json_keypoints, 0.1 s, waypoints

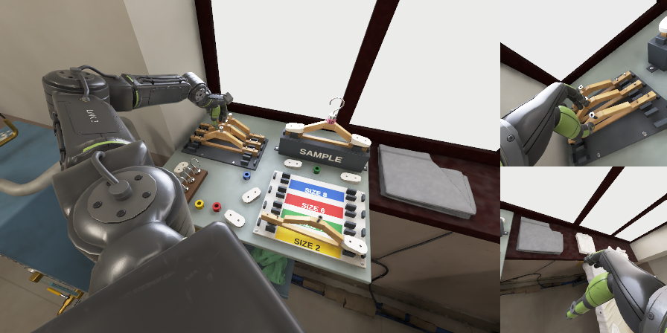R 579 -113 399, 0 0 -100, 100 0 0, 96, tips 15 -12 123, 21 106 124, 4 106 125, -13 107 122, -28 104 102. L 378 693 127, 0 0 -100, -81 -58 0, 34, tips 16 -22 124, 23 -71 126, 7 -72 125, -10 -40 66, -21 -39 60. Base. Head 54 48. Camera 69 67 640, 39 54 -74, 81 -59 0
{"right": {"points": [579.0, -113.2, 518.9, 520.8, -113.4, 399.1, 636.8, -113.4, 398.8], "thumb": [14.9, -12.0, 123.1], "index": [21.1, 105.6, 124.2], "middle": [3.9, 106.3, 125.3], "ring": [-12.5, 106.7, 121.6], "little": [-28.2, 104.4, 102.2]}, "left": {"points": [377.3, 693.0, 246.9, 355.7, 677.0, 126.8, 399.6, 708.4, 126.9], "thumb": [15.5, -22.4, 124.5], "index": [23.3, -70.7, 125.7], "middle": [6.5, -72.0, 124.9], "ring": [-9.7, -40.4, 65.9], "little": [-21.4, -39.2, 59.6]}, "base": [0.0, 0.0, 0.000], "head": [0.944, 0.833]}

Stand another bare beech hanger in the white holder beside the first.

{"right": {"points": [578.7, -112.8, 518.9, 520.5, -112.9, 399.0, 636.5, -112.9, 398.8]}, "left": {"points": [377.8, 693.3, 217.3, 360.5, 680.4, 97.3, 395.6, 705.5, 97.3], "thumb": [14.5, -27.6, 124.5], "index": [23.3, -63.3, 125.7], "middle": [6.5, -66.2, 125.2], "ring": [-9.8, -40.4, 65.1], "little": [-20.7, -38.8, 59.6]}, "base": [0.2, 0.0, 0.000]}
